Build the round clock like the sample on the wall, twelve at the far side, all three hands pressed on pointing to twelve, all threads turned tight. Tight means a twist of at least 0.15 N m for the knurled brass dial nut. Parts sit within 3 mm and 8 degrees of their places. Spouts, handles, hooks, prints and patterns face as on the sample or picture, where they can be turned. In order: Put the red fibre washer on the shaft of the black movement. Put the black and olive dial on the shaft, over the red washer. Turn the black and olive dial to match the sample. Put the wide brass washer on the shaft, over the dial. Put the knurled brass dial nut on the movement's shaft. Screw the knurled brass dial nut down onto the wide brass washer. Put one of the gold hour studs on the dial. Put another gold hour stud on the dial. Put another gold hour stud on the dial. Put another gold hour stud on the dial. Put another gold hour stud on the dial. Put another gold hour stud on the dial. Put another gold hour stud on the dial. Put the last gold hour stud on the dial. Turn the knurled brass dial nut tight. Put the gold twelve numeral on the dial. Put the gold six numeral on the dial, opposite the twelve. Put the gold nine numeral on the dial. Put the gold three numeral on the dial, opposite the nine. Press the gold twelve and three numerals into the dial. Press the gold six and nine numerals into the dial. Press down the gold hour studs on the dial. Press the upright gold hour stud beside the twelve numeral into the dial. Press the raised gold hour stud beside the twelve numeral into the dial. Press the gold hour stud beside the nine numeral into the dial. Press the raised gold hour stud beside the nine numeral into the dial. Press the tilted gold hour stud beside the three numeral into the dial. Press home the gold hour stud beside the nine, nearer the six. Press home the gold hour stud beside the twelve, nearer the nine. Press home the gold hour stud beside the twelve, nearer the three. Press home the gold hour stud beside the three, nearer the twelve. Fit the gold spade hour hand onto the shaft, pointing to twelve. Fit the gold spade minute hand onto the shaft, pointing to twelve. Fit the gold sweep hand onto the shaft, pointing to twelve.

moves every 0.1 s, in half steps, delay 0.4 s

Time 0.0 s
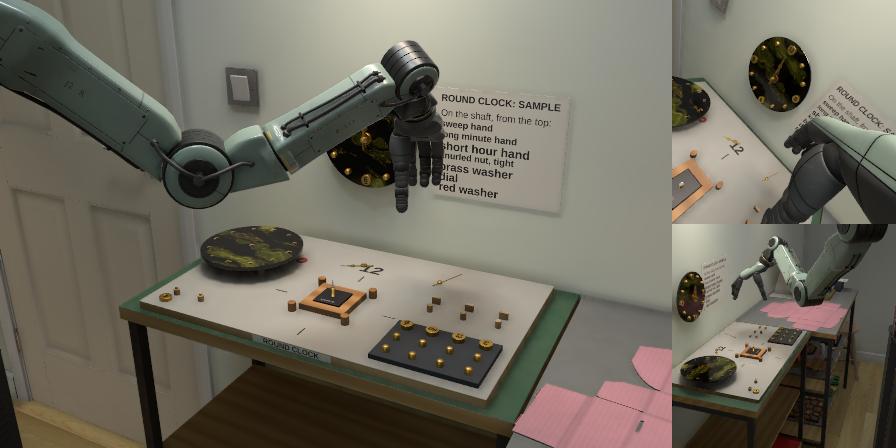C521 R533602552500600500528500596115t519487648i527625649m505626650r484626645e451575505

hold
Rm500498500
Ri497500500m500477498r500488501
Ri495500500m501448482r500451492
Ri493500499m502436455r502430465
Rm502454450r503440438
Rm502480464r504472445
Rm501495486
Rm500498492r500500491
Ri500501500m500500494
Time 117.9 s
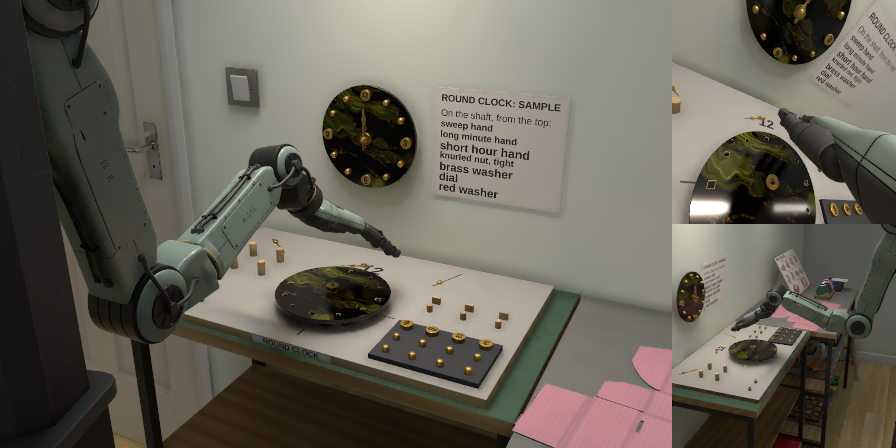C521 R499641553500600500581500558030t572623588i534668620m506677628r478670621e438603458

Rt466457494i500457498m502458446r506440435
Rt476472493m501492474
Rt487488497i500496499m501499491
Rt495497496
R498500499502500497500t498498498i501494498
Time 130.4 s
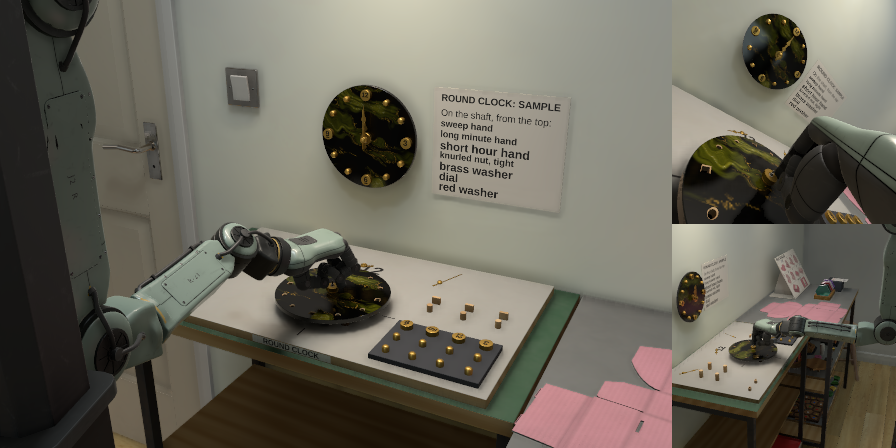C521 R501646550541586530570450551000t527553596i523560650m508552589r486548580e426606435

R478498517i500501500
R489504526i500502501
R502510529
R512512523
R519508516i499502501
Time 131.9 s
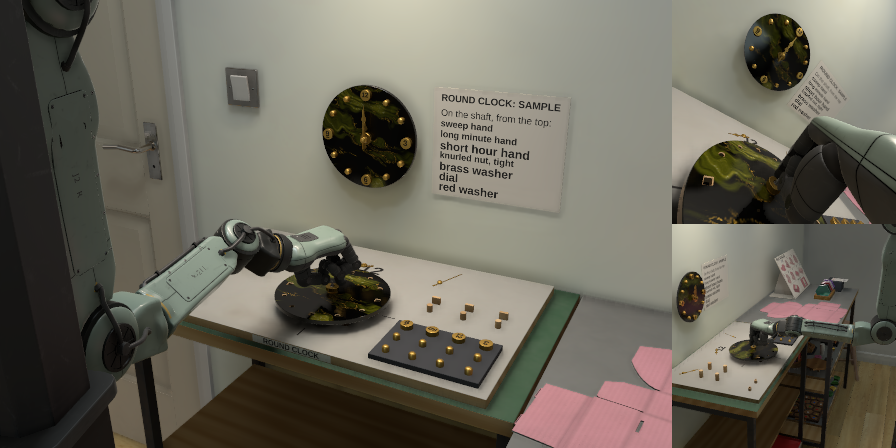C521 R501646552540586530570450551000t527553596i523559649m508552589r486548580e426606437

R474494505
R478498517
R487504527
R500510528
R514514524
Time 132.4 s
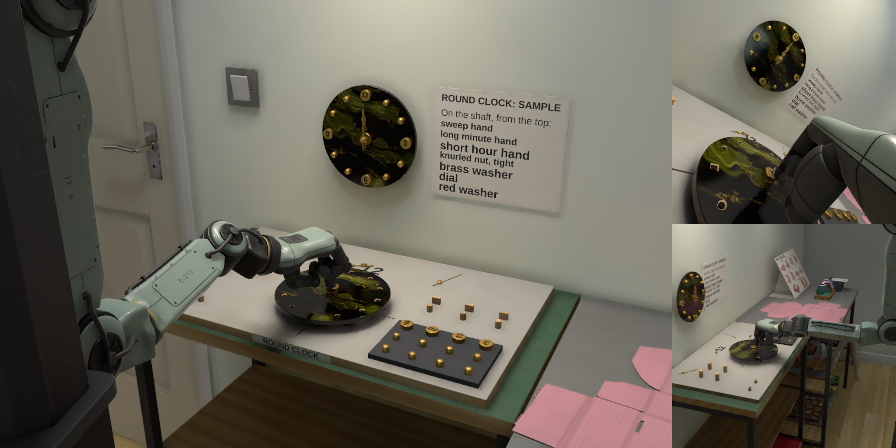C521 R496644549541586530570450551000t527553596i523557649m508552589r486548580e425606432

R520508517
R521508508i500501501
R524508503i500501501
R525508494
R521506484i500501500
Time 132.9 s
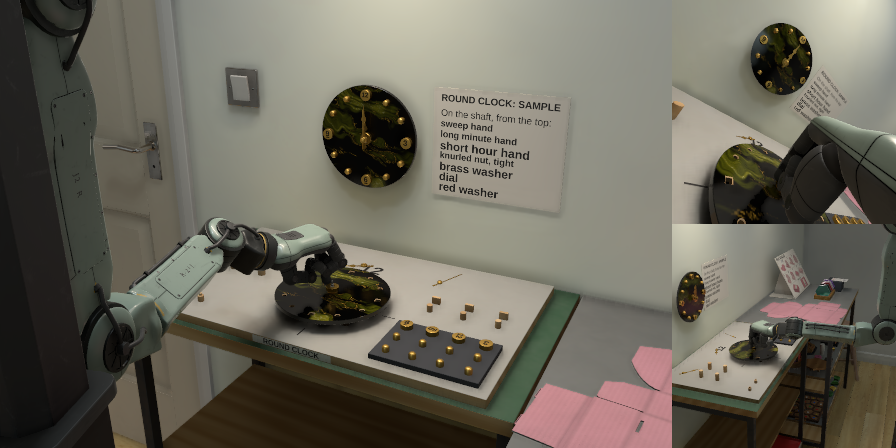C521 R496645555541586530570450551000t527553596i523556648m508552589r486548580e427606438

R511504477i500499500
R502502473
R491500476i500498499
R484494479i500497499
R478490482i500497499
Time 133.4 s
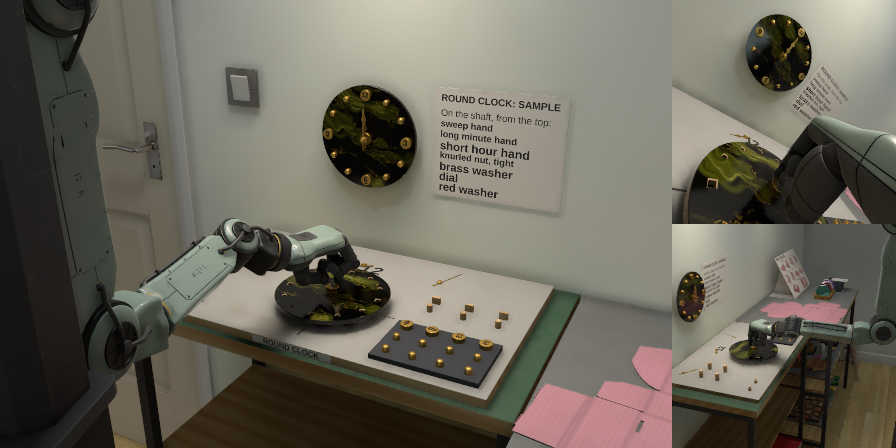C521 R501646553540587530570450551000t527553596i523560650m508552589r486548580e427606438

R474490494i500496499
R474494505i500496499
R480498518i500498499
R489504526
R500510528i500501500
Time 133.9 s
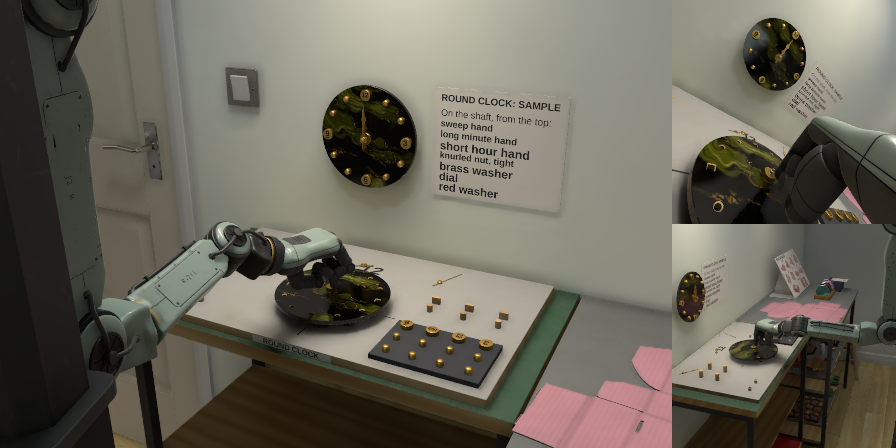C521 R497644548540587530570450551000t527553596i523559649m508552589r486548580e425606432

R512512523
R519508516i499504502
R522508510i499504502
R525510505i499504502
R525506496
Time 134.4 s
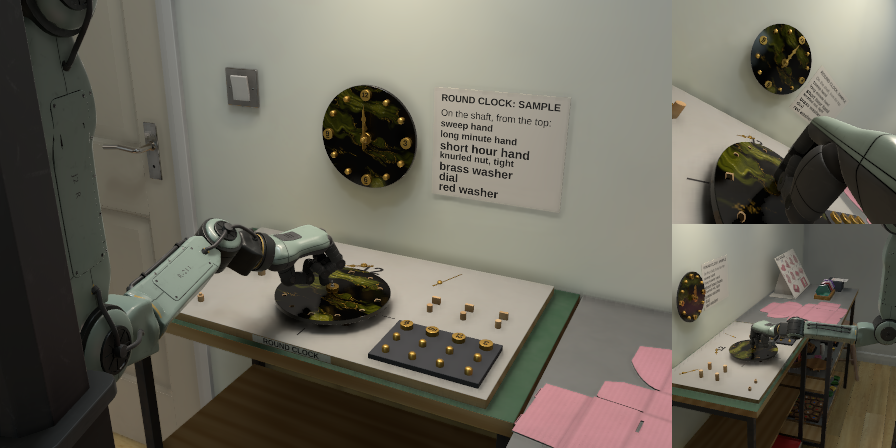C521 R495645554541586530570450551000t527553596i523557648m508552589r486548580e427606437

R518502485i501497499
R510498476
R501498475i501496499
R494502478i500496499
R494502487
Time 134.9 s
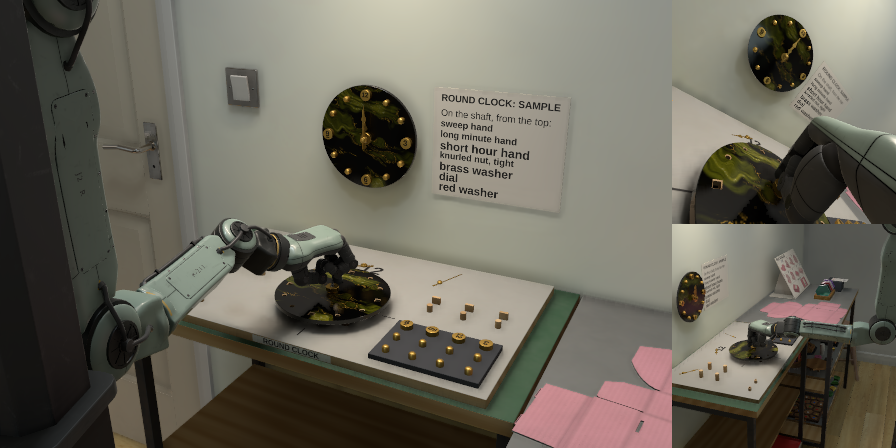C521 R501646554540587529570450551000t527553596i523560650m508552589r486548580e427606438

Ri501493498
hold
Ri501492497
Ri501492497
hold
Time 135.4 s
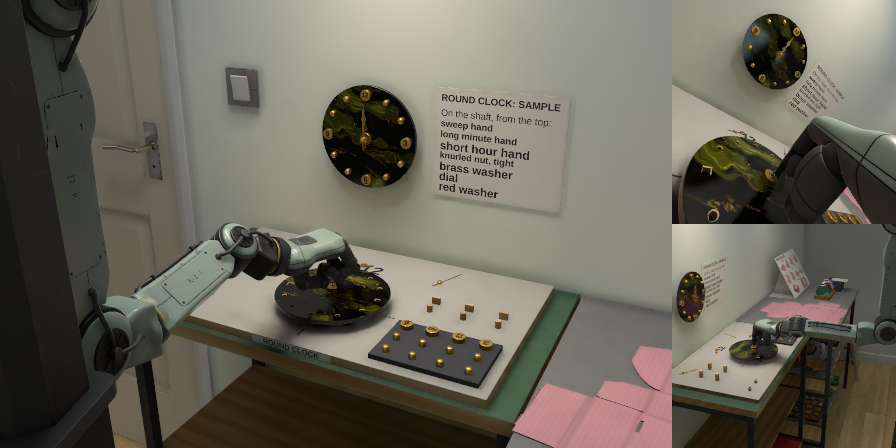C521 R501646550541586530570450551000t527553596i523561650m508552589r486548580e426606435

Ri501494498
hold
R492504498i500496499
R484498491i501496498
R477492489
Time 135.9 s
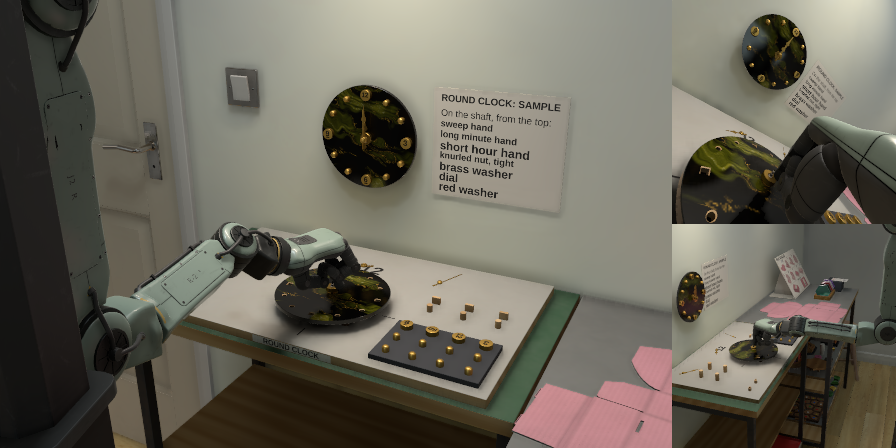C521 R501646550541586530570449551000t527552597i523557649m508552589r486548580e426606435

R472492497i501495498
R474496508i499502501
R481500521i499504502
R491506527i499504502
R505510526
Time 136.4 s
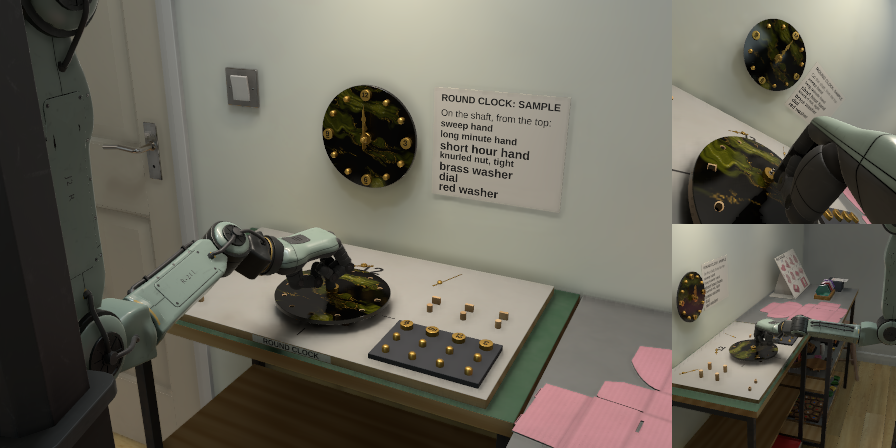C521 R496644548541587529570450551000t527553596i524553647m508552589r486548580e425606432

R516512521
R520508514
R523506509i500502501
R525506501
R524506491
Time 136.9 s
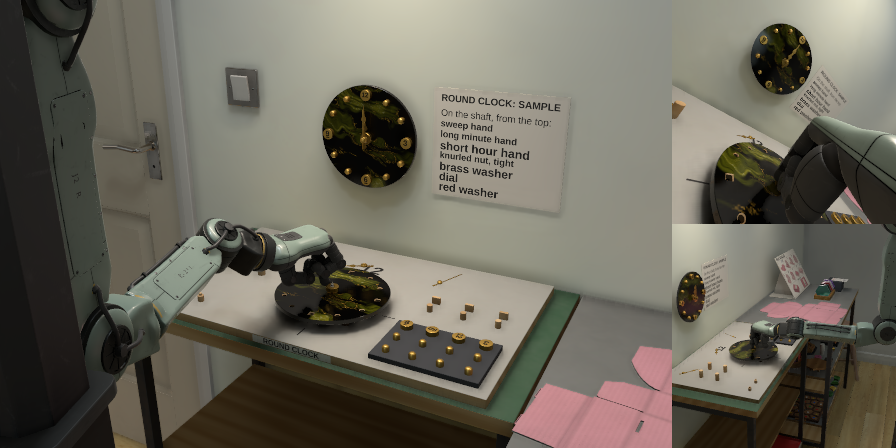C521 R495646554541586530570450551000t527553596i523556649m508552589r486548580e427606437

R516504481
R508500475
R498500476i500498499
R490498478
R483492481i500494498
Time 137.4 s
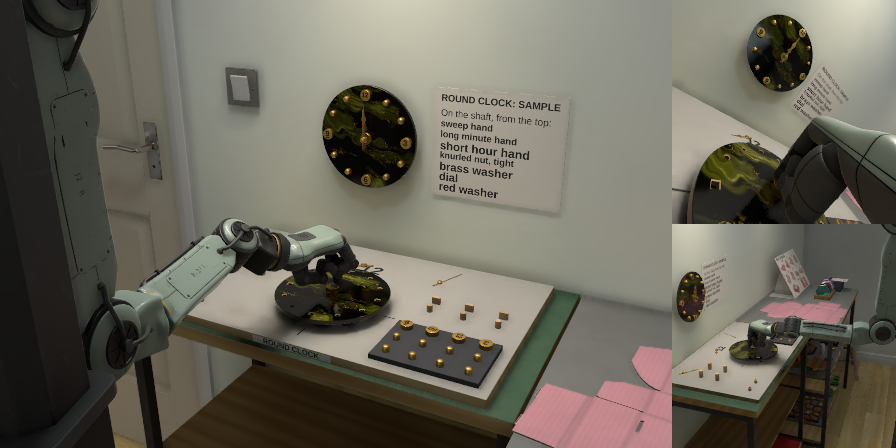C521 R501647554540587529570450551000t527553596i523560650m508552589r486548580e427606438

R476490486i501490497
R472490497i501491497
R474496508i500499500
R481500521i499503501
R493506528i500502501
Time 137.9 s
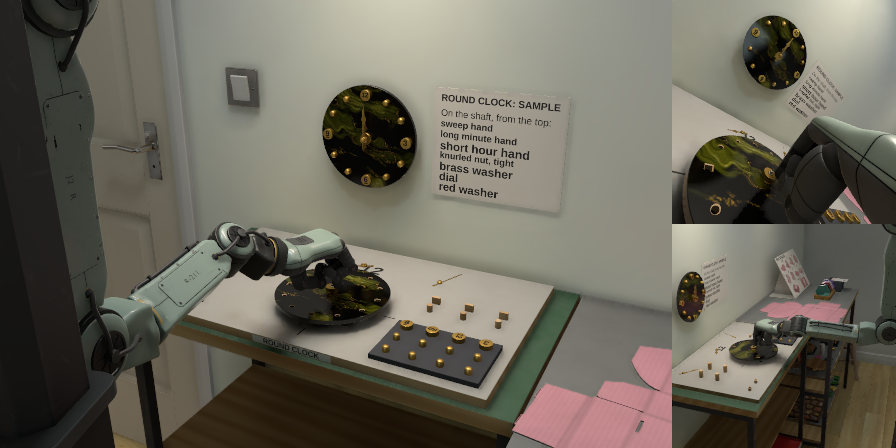C521 R498645548540587530570450551000t527553596i523557649m508552589r486548580e425606432

R505510526i500501500
R516512521
R520508514
R522506506i499502501
R526506499
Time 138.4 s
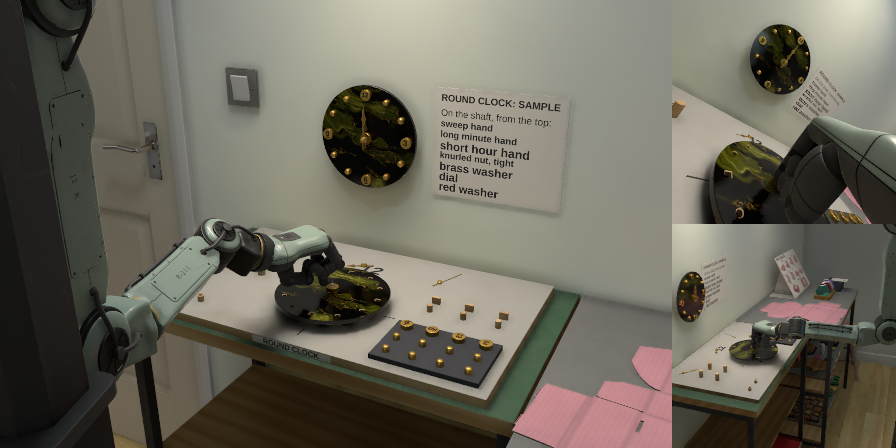C521 R495645553541586530570450551000t527553596i523557649m508552589r486548580e426606436

R524506491i499503501
R517506482
R508504475i500501500
R499502474
R491500476
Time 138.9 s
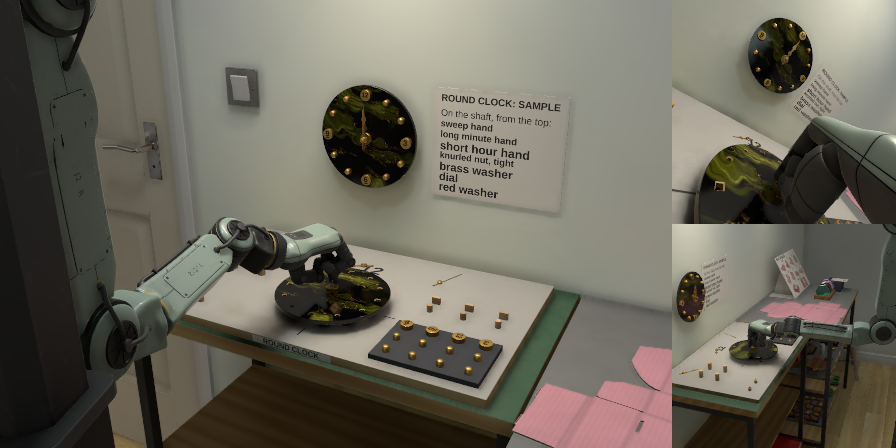C521 R500646555540586530570450551000t527553597i523558649m508552589r486548580e427606439

R483494478
R475490483i500497499
R472492497
R473496510i500501500
R481500521
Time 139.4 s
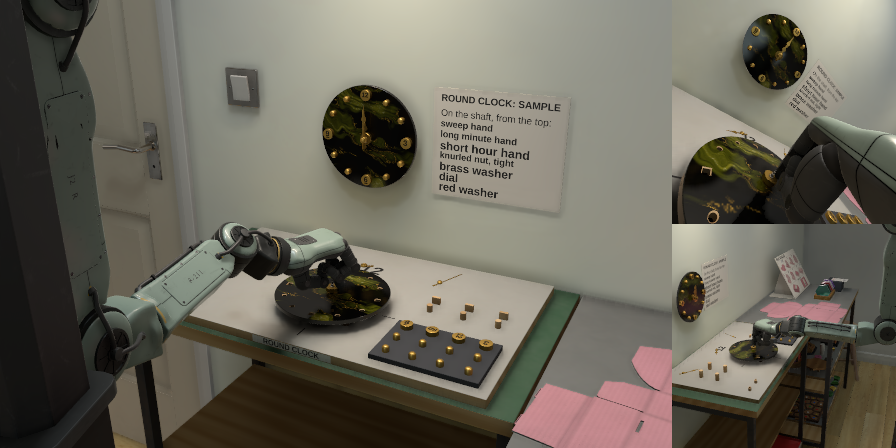C521 R499645548540587530570450551000t527553596i523558649m508552589r486548580e425606434

R492506525
R505512526
R515512522
R520506514
R524506507
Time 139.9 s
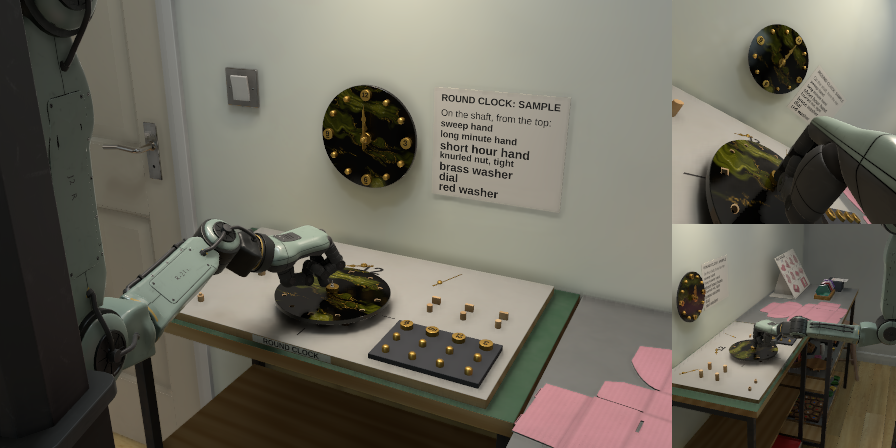C521 R494645553541587529570450551000t527552597i523556648m508552589r486548580e426606434

R526506499i499503501
R523506488
R517504480i499504501
R510504476i500502500
R499504474
